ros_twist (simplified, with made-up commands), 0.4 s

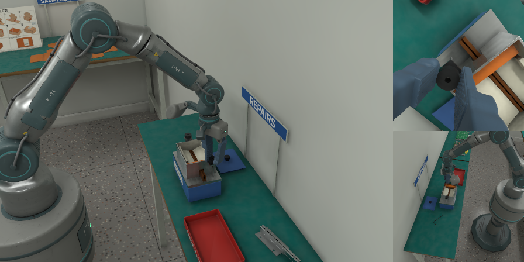R 588 108 155, 0 0 -100, -66 75 0, 24. Base. Camera 438 -901 898, 9 84 -53, 99 -13 -3

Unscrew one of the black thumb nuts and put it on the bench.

twist: {linear: {x: -0.010, y: -0.025, z: 0.001}, angular: {x: 0.01, y: 0.00, z: 2.11}}
gripper: {position: 0.020}
cmd_vel: {linear: {x: 0.000, y: 0.000}, angular: {z: 0.000}}
